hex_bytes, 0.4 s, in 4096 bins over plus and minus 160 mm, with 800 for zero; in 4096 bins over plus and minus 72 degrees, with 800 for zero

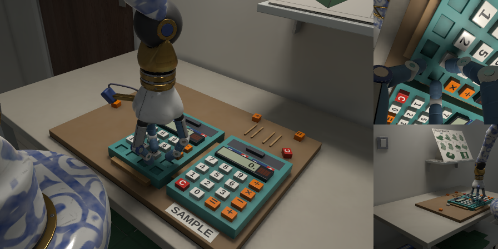R -39 386 485, -1 100 0, 63 0 78, 29, tips 0 -22 147, 19 11 146, -19 11 146. Base. Camera 1252, 3 55 84, 100 -5 0

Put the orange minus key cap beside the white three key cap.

8017F4745800800800CB8800800800800800800800800800800800800
